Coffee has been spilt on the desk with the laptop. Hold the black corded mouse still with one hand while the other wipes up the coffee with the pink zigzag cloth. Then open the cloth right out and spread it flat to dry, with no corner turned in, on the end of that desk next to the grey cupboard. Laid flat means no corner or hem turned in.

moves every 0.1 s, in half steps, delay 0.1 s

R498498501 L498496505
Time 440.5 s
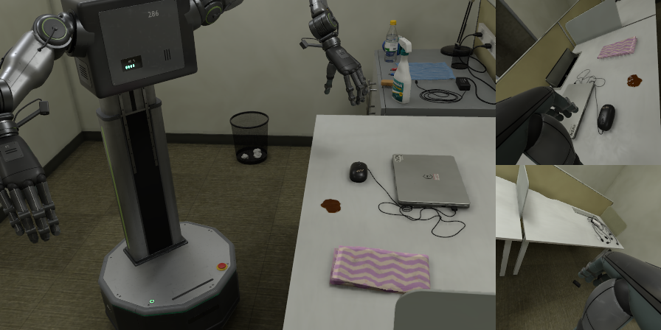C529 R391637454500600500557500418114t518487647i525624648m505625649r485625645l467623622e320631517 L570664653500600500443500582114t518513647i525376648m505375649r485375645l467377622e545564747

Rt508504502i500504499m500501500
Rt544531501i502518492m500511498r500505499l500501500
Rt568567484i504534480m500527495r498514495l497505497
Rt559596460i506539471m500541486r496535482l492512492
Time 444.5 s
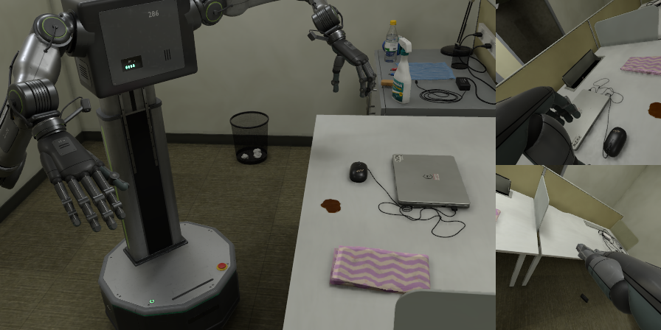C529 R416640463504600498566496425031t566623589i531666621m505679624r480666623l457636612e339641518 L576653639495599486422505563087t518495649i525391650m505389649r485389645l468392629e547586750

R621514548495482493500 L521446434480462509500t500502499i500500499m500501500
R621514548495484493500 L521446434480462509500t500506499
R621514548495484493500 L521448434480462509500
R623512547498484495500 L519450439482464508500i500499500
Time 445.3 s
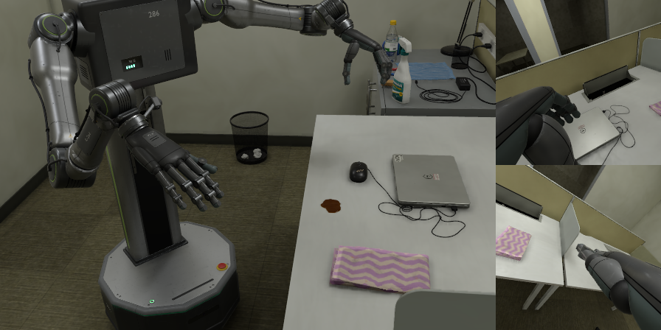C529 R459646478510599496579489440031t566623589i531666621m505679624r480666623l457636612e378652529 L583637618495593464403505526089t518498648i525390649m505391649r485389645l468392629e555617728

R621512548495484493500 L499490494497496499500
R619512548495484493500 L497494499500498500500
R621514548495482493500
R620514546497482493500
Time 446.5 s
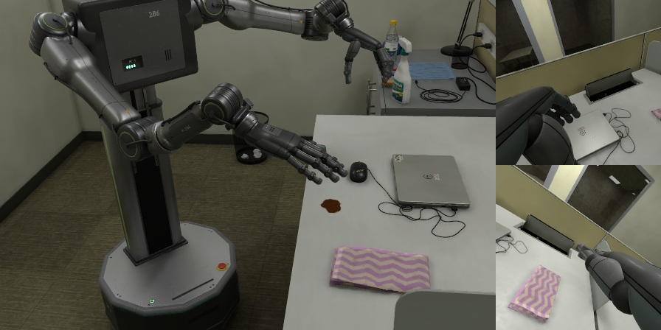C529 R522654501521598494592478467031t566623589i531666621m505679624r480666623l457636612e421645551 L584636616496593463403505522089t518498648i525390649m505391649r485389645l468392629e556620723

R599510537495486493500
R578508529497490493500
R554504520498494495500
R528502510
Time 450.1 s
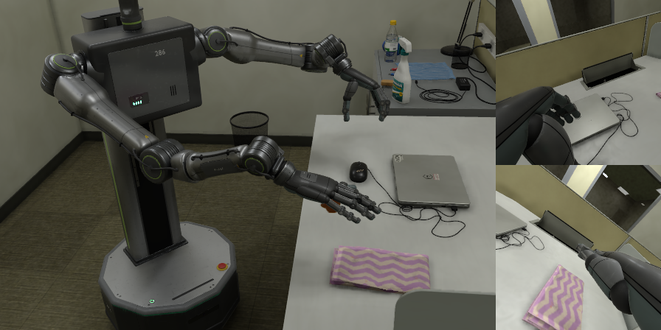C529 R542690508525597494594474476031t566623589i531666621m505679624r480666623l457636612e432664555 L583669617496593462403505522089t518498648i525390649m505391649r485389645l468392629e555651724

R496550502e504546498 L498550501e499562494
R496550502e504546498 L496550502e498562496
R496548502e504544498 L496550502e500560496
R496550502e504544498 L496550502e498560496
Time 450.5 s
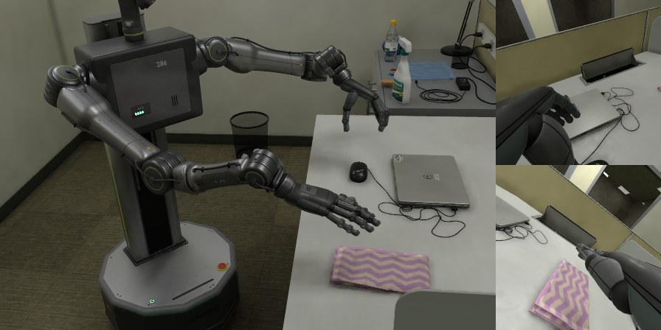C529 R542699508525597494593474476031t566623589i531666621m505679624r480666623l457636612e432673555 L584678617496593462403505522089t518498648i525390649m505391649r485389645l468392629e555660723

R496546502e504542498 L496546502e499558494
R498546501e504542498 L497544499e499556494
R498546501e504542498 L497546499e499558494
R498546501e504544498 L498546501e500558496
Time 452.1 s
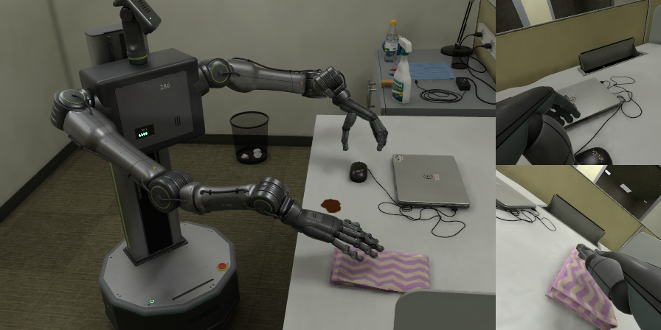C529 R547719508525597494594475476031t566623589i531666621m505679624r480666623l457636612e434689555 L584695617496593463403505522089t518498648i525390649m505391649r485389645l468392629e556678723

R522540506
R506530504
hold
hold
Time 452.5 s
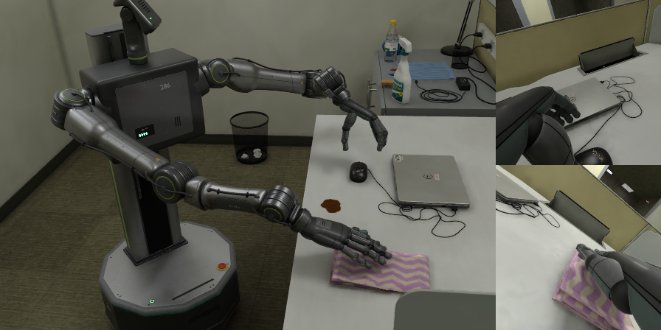C529 R551725509524597493594475477031t566623589i531666621m505679624r480666623l457636612e438682555 L584695617496593463403505522089t518498648i525390649m505391649r485389645l468392629e556678723

hold
hold
hold
hold
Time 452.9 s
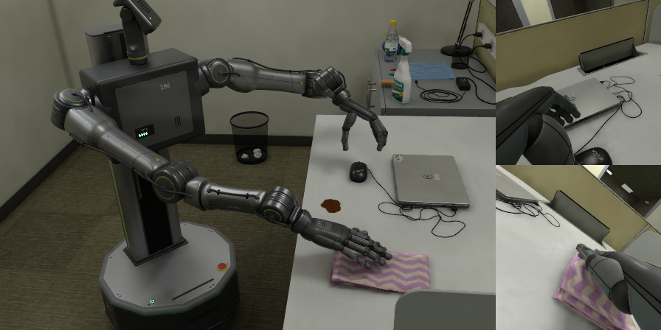C529 R551725509525597493594474477031t566623589i531666621m505679624r480666623l457636612e438682555 L583695617496593462403505522089t518498648i525390649m505391649r485389645l468392629e556678723

hold
R495498504
hold
hold
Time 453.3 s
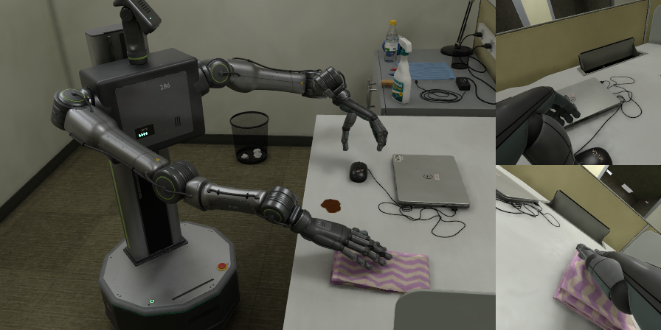C529 R551725509525597493594474477031t566623589i531666621m505679624r480666623l457636612e438682556 L583695617496593462403505522089t518498648i525390649m505391649r485389645l468392629e556678723

hold
hold
R496500502
R496506502
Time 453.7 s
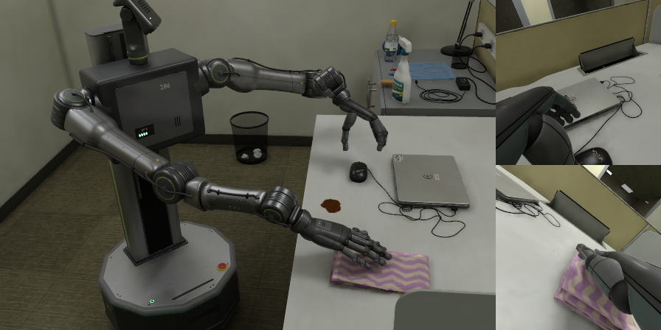C529 R551726509525597493594474477031t566623589i531666621m505679624r480666623l457636612e438682556 L583695617496593462403505522089t518498648i525390649m505391649r485389645l468392629e556678723

R496508502
R495510502
R495512502
R495512502
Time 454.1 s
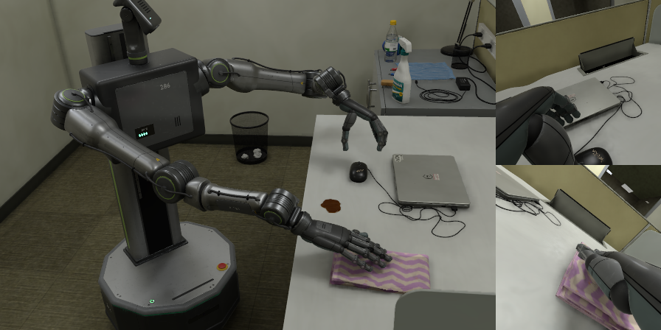C529 R551727509525597493594474477031t566623589i531666621m505679624r480666623l457636612e438682556 L584695617496593463403505522089t518498648i525390649m505391649r485389645l468392629e556678723

R495512502
R495510502
R495512502501502497500
R495512502
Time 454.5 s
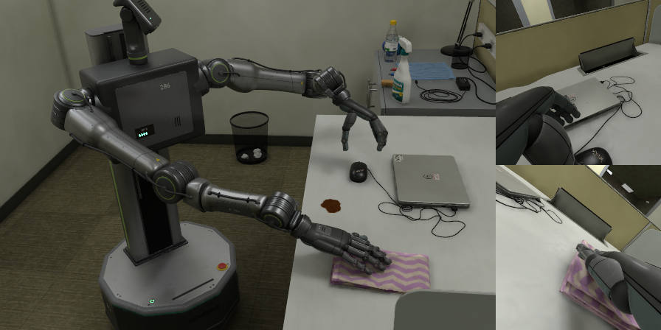C529 R551730509525597493594474477031t566623589i531666621m505679624r480666623l457636612e438682556 L583695617496593462403505522089t518498648i525390649m505391649r485389645l468392629e556678723

R495512502
R495512502500500500500
hold
hold
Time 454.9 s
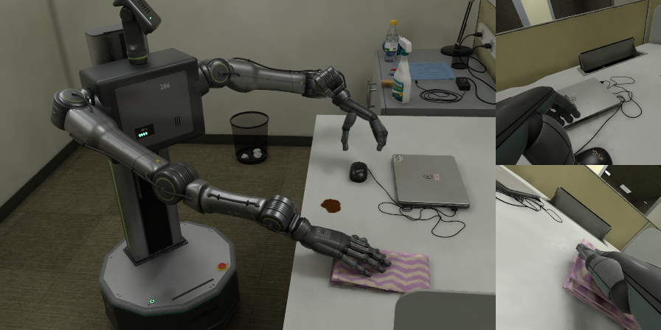C529 R551732509526596493593473476032t566623589i531666620m505680624r480667622l457637612e437684556 L583695617496593462403505522089t518498648i525390649m505391649r485389645l468392629e556678723

R495496502
hold
hold
hold
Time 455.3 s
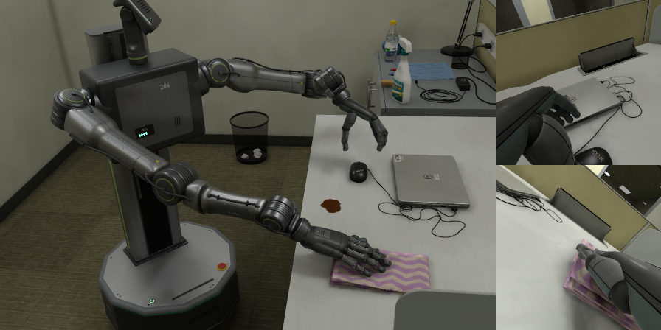C529 R551732509527596493593473476032t566623589i531667620m505680624r480667622l457637612e437684556 L583695617496593463403505522089t518498648i525390649m505391649r485389645l468392629e556679723

hold
hold
L496512502
L495528502
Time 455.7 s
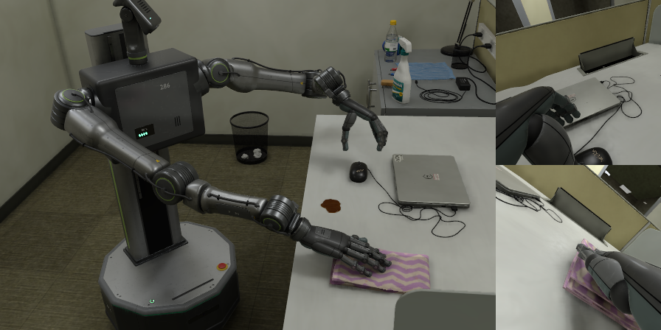C529 R551732509526596493593473476032t566623589i531667620m505680624r480667622l457637612e437684556 L583695617496593462403505522089t518498648i525390649m505391649r485389645l468392629e556678723

L492550501
L492562501500498500500
L494564501
L495558502
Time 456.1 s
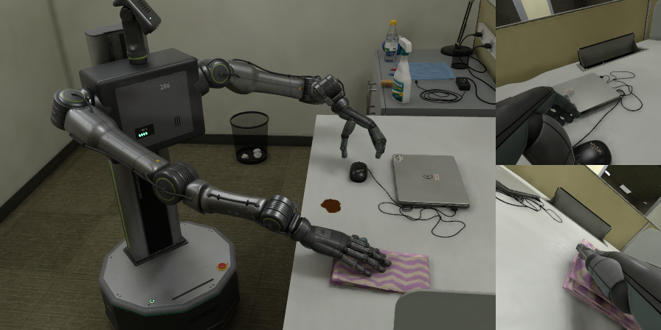C529 R551732509526596493593473476032t566623589i531667620m505680624r480667622l457637612e437684556 L583703617496593462403505522089t518498648i525390649m505391649r485389645l468392629e553685724

L496548502
L496542502
L498538501
L498532501
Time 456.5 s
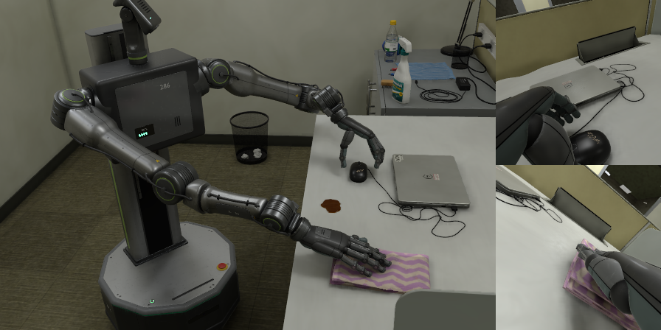C529 R551732509526596493593473476032t566623589i531667620m505680624r480667622l457637612e437684556 L582712617496593462402505522089t518498648i525391649m505391649r485389645l468392629e549693724

L498520501
hold
L497500499
hold
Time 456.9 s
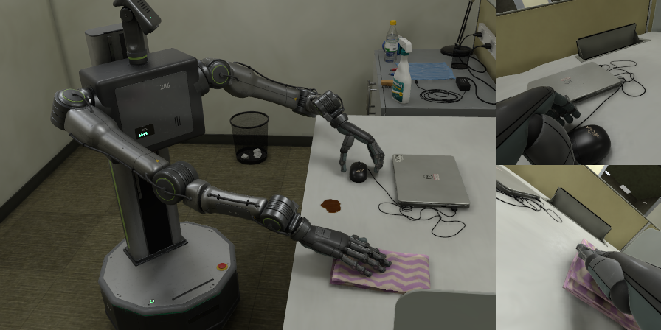C529 R551731509526596493593473476032t566623589i531667620m505680624r480667622l457637612e437684556 L582715617496593462402505521089t518498648i525391649m505391649r485389645l468392629e547697724

hold
hold
hold
L497502499t500497500i500503500m500502500r500502500l500502501
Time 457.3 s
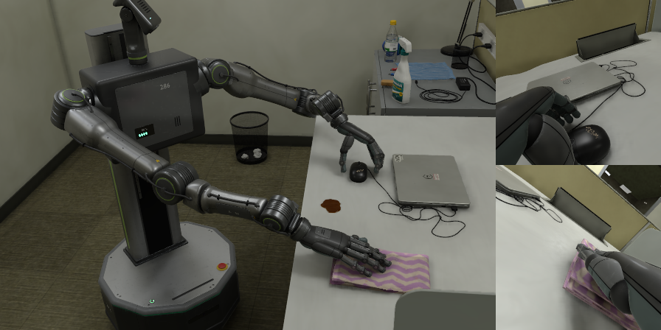C529 R551732509526596493593473476032t566623589i531667620m505680624r480667622l457637612e437684556 L582716617496593462402505521089t518498648i525391649m505391649r485389645l468392629e547698723

L497504497t500494500i500506500m500505500r500505500l500505501
L497504497t500494500i500506500r500505500
L497500497499498498500t500494500i500506500m500505500r500505500l499504500
L497498499t500495500i500506500m500505500r500505500l499503500
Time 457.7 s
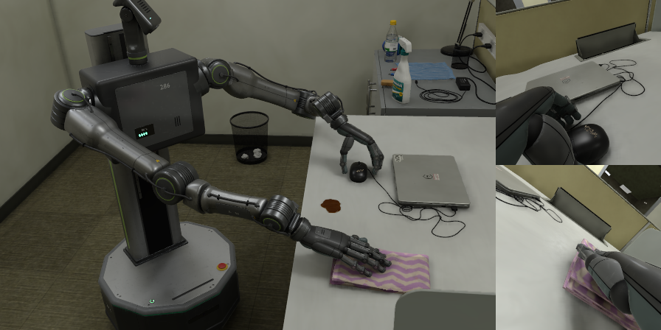C529 R551732509526596493593473476032t566623589i531667620m505680624r480667622l457637612e437684556 L582716616496593462402505521079t518492648i525396649m505395649r485394645l468397630e547699723

Lt500495500i500506500m500505500r500505500l500504500
Lt500495500i500505500m500505500r500505500l500504500
Lt500495500i500505500m500505500r500505500l500503500
Lt500495500i500505500m500505500r500505500l500503500
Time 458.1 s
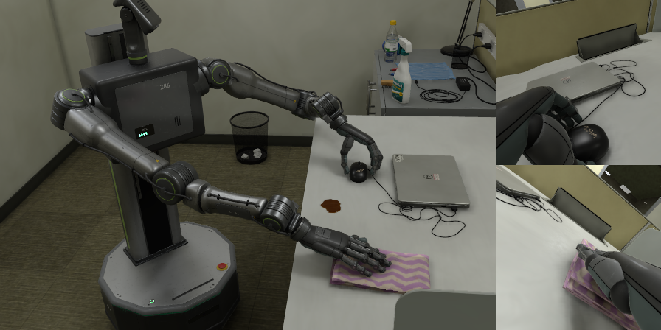C529 R551732509526596493593473476032t566623589i531667620m505680624r480667622l457637612e437684556 L582716616497592462402506521066t518486648i525404649m505401649r485400645l467402630e547700722

Lt500496500i500505500m500505500r500505500l500503500
Lt500496500i500505500m500505500r500505500l500503500
Lt500496500i500505500m500505500r500505500l500503500
Lt499500500i500499500m499500500r500505500l500504500
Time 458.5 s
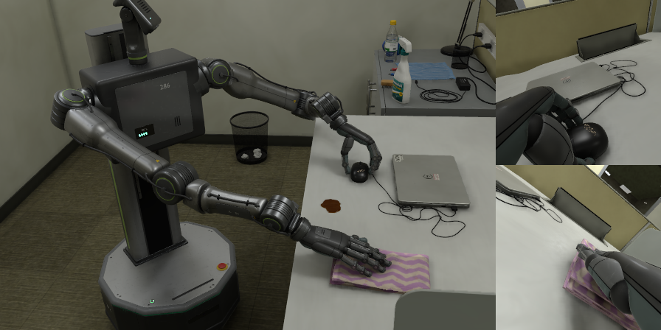C529 R551732509526596493593473476032t566623589i531667620m505680624r480667622l457637612e437684556 L582716616497592462402506521057t518483648i525409649m505407649r485407645l467406630e546700722

Lt500496500i500501500m500500499r500505500l500504500
Lt500491499i500503499m500501499r500501500
Lt501489499i500505500m500503500r500501500
Lt500490499m500502500r500502500
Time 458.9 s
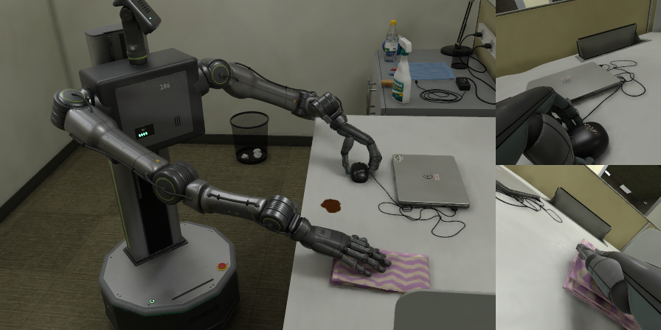C529 R551732509526596493593473476032t566623589i531667620m505680624r480667622l457637612e437683556 L582716616497592462402506521055t518481648i525409649m505407649r485410645l467410630e547700722

R491498504501498502500 Lt500489499i500507500m500504500l500502500
R482498510501492502500
R471498519502486504500 Li500507499m500504499
R458498529502478504500
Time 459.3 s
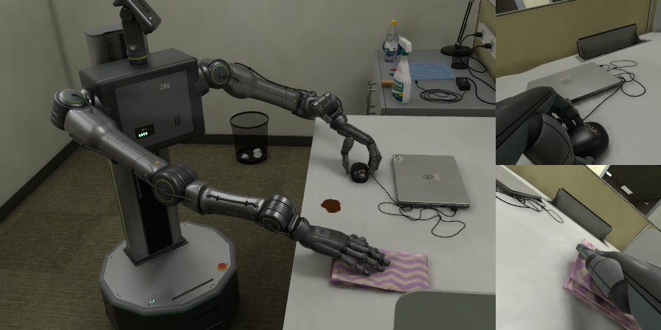C529 R550731510526596494594473478032t566623589i531667620m505680624r480667622l457637612e437685556 L582716616498592462402506521054t518481648i525410650m505408649r485410645l467412630e547700723

R448500536502470504500
R441500541503464503500
R440500543503460503500
R445500544503458501500
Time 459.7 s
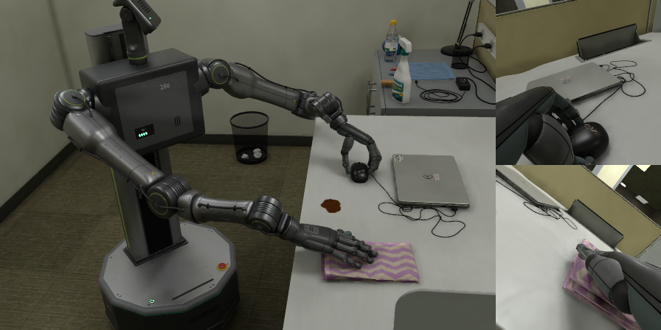C529 R542731515526597498596474494032t566623589i531667620m505680624r480667622l457637612e431695557 L582716616497592462402506521054t518481648i525410649m505409649r485410645l467412630e547700723

R452500540501460502500
R459500535501462502500
R466500528502468504500
R475500522503474503500
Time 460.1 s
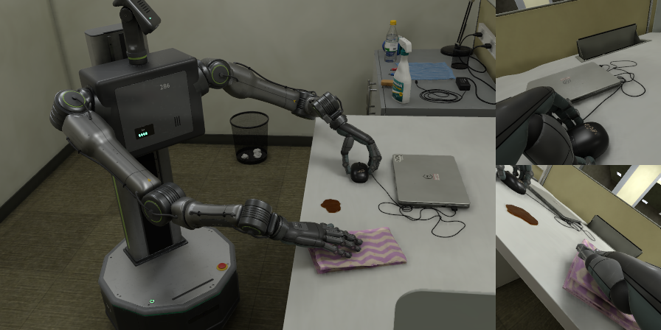C529 R535731522526597504595474516032t566623589i531667620m505680624r480667622l457637612e427701556 L582716616497592462402506521054t518481648i525410649m505409649r485410645l467412630e547700723

R482500514
R489502509501490502500
R493502505501496502500
hold
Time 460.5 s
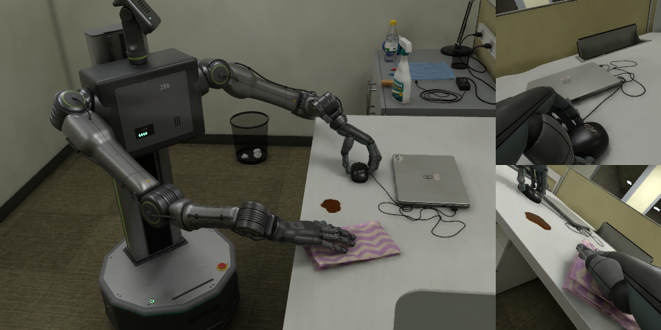C529 R532731524525597507594474524032t566623589i531667620m505680624r480667622l457637612e426701555 L582716616498592462402506521054t518481648i525410649m505409649r485410645l467412630e547700723

hold
R494500507501496502500
R490502513499490503500
R483502527499482503500
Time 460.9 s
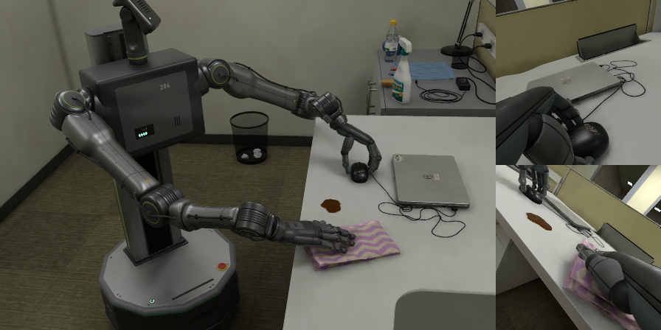C529 R532731525525596507593474525032t566623589i531667620m505680624r480667621l457637612e426701555 L582716616498592462402506521054t518481648i525410649m505409649r485410645l467412630e547700723

R475502542499472503500
R469502553501464502500
R465502559501458502500
R470502566501458502500
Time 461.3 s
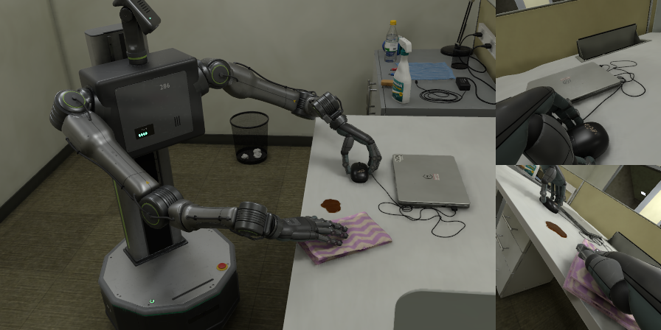C529 R528732531524596511588474539032t566623589i531667620m505680624r480667621l457637612e425703555 L582716616498592462402506521054t518481648i525410649m505409649r485410645l467412630e547700723

R477502571500460504500
R488502573500464504500 Lt499489498i499506499r500503499
R497502573500466504500
R509504570502470504500
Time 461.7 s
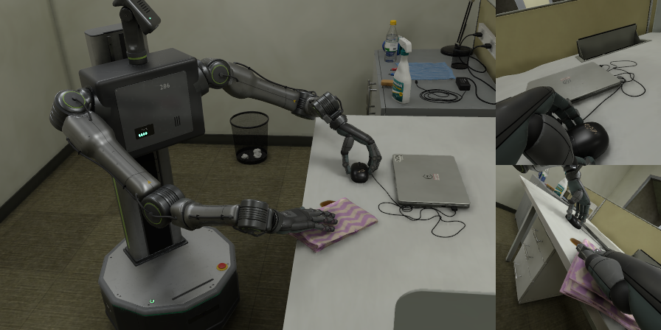C529 R525732542521597515578474557032t566623589i530667620m505680624r480667621l457637612e426704558 L582716616498592462402506521054t518481648i525411649m505409649r485411645l467412630e547700723

R520504572502474504500
R530502570499476503500
R537502569499478503500
R528502553497482503500
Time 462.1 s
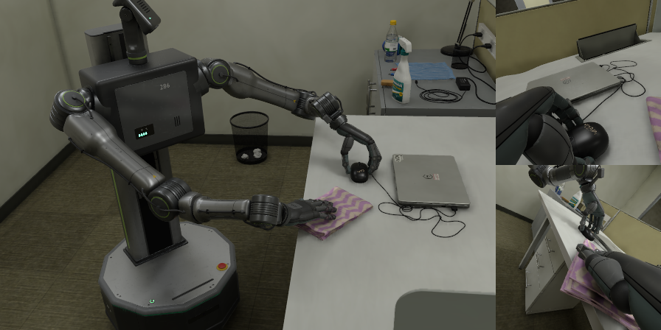C529 R529732554519596519569473567032t566623589i530667620m505680624r480667621l457637612e431701561 L582716616498592462402506521054t518481648i525411649m504409649r485411644l467412630e547700722

R510504524
R488504492499498503500
R470504465499504503500
R463502455499508503500
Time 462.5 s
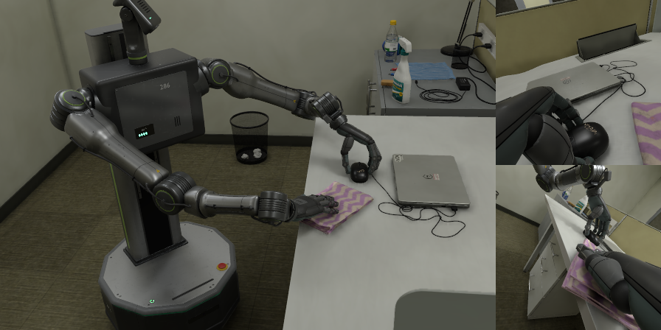C529 R531732557518596520565473571033t566623589i531667620m505680623r480668621l457637612e434697563 L582716616498592462402506521054t518481648i525411649m505409649r485411644l467412630e547700722

R465502459
R479504483497502503500
R499504518497492503500
R514504537499490503500
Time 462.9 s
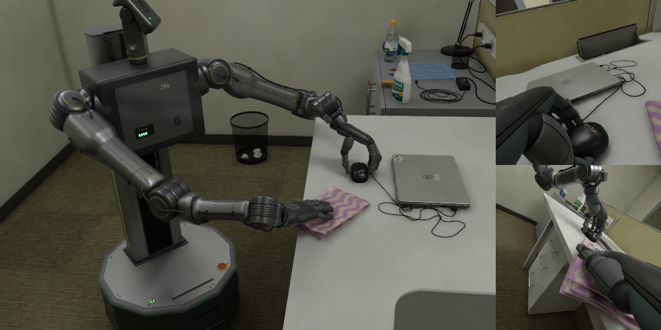C529 R527732552518596519567473569033t566623589i531667620m505681623r480668621l457637612e430700560 L582716616498592462402506521053t518481648i525411649m504409649r485411644l467412630e547700723

R518504536 L498500501
R512504508498502505500
R503504472497514503500
R502504464497518503500
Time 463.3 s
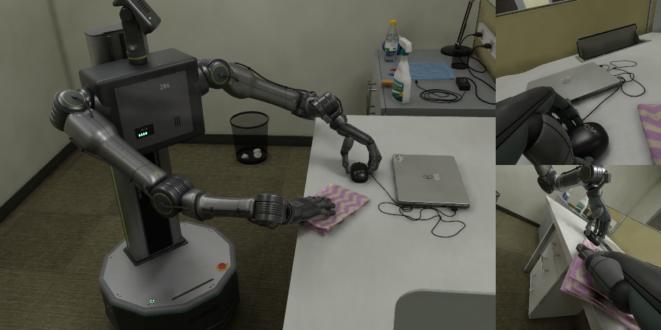C529 R529732556518596520565473571033t566623589i531667620m506680623r481668621l457637612e433698562 L582716616498592462402506521053t518481648i525411649m505409649r485411644l467412630e547700722

R510504478l499501499
R521504508497504503500
R531504537497494503500 Lt499489499r501501500
R525504537
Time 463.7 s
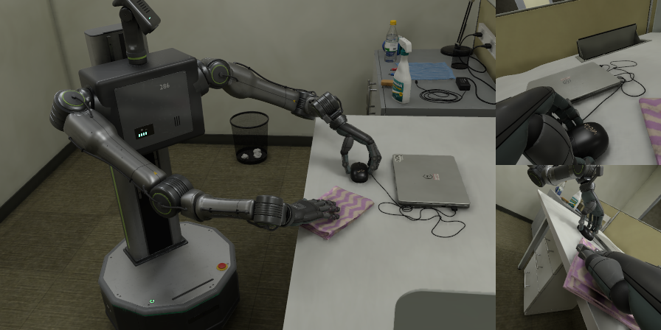C529 R532732553519596519569473567033t566623589i531667620m506680623r480668621l457637611e433697561 L582716616498592462402506521053t518481648i525411649m505409649r485411644l467412630e546700723

R507502516498498505500
R485502485498506505500
R467504460498512505500
R459504446497516503500
